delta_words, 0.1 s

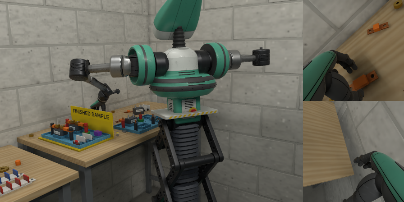R 335 310 1933, 0 100 0, -20 0 98, 96, tips 15 -12 123, 21 106 124, 4 106 125, -13 107 122, -28 104 102. L -344 466 1773, 0 100 1, 72 0 -70, 46, tips 15 -16 124, 24 -78 125, 6 -78 126, -10 -40 66, -21 -39 59. Base. Camera 502, -1 20 98, 100 3 0

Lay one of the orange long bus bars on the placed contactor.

R right 0 L down 6 near 1 tipaway 0 close 8t500496500i500505500m500505500r500500500l500501499 B500500500
